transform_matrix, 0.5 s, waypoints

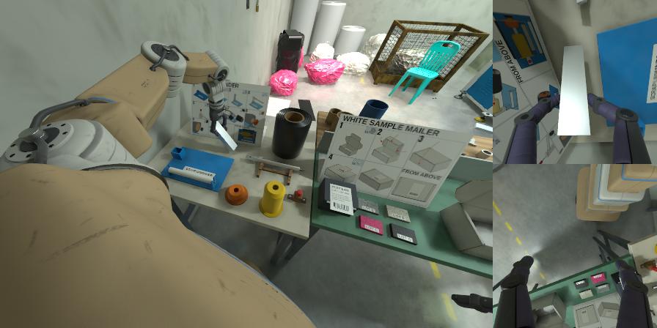R 317 -259 286, 0 0 -100, 0 100 0, 126, tips 0 -74 146, 0 74 147. L 444 597 123, 7 13 -99, -96 -27 -11, 33, tips 0 24 145, 0 -26 146. Base. Head 44 49. Camera 75 57 621, 47 46 -76, 70 -72 0
right matrix: -1.000 0.001 -0.003 0.317 0.001 1.000 0.000 -0.259 0.003 0.000 -1.000 0.286; gripper: 0.126; thumb: 0.000 -0.074 0.146; index: 0.000 0.074 0.147
left matrix: 0.281 -0.957 0.074 0.444 -0.954 -0.270 0.128 0.597 -0.103 -0.106 -0.989 0.123; gripper: 0.033; thumb: 0.000 0.024 0.145; index: 0.000 -0.026 0.146
base: 0.000 0.000 0.000
head: 0.773 0.857

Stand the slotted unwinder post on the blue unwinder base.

right matrix: -1.000 0.001 -0.003 0.316 0.001 1.000 0.000 -0.259 0.003 0.000 -1.000 0.286
left matrix: 0.261 -0.957 0.129 0.445 -0.960 -0.271 -0.069 0.599 0.101 -0.105 -0.989 0.162; gripper: 0.019; thumb: 0.000 -0.001 0.135; index: 0.000 0.012 0.128
head: 0.771 0.858
